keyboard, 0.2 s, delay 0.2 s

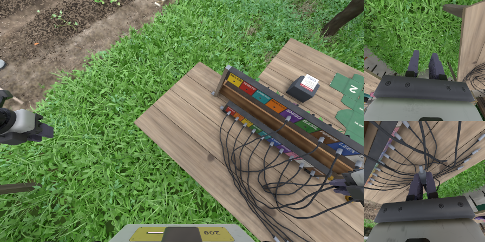R 522 478 -45, 0 100 0, 26 0 -96, 12. L -450 408 114, 0 100 0, 94 0 34, 25. Base. Head 0 69. Camera 741, 0 93 36, 100 0 0

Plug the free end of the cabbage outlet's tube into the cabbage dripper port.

R> a32 r1 w37 q4 x12
